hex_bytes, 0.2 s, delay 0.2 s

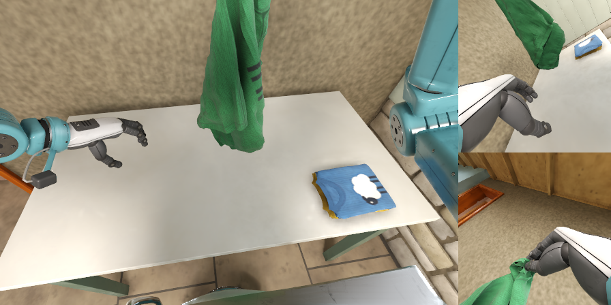R 25 7 360, -59 54 59, -39 -84 38, 0, tips 15 37 125, 22 49 125, 4 46 124. L -237 388 310, 17 97 17, -66 24 -71, 60, tips 15 -9 125, 21 -84 126, 4 -84 125. Base. Head -9 52. Camera 1462, 0 78 62, 100 0 0

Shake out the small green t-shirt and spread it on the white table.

80488A7D37BE7F3807FEA8008008008008008008008008007FD81384781E8098385F0800800800800800800800800800800800800800800
